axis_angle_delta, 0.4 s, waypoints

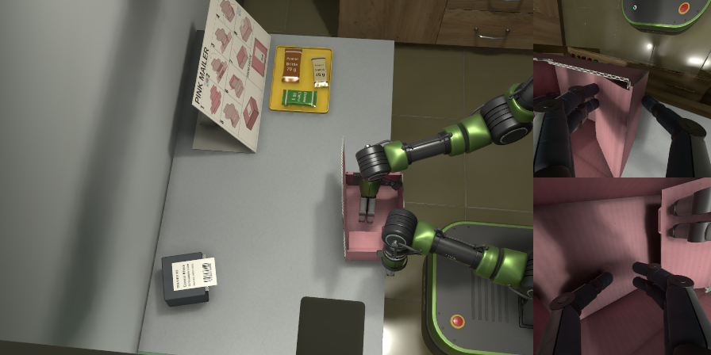R 504 -8 27, 0 47 -88, 2 88 47, 26, tips 0 -21 144, 12 23 147, -12 22 147. L 439 96 42, 3 -42 -91, -7 90 -42, 58, tips 0 36 145, 12 -39 146, -12 -39 146. Base. Camera 595 726 1831, 10 -41 -91, -99 -11 -6

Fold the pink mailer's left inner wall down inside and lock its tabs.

right position: -0.3 -0.3 -1.3; rotation: 0.48 0.78 -0.41 0.7; gripper: 6.1; thumb: 0.0 -3.4 0.3; index: 0.0 0.1 0.0; middle: 0.0 0.1 -0.1
left position: 0.2 0.4 -0.9; rotation: 0.99 0.11 0.00 10.8; gripper: 4.4; thumb: 0.0 -0.7 0.0; index: 0.0 0.8 0.0; middle: 0.0 0.8 0.0
base: 0.0 0.0 0.0
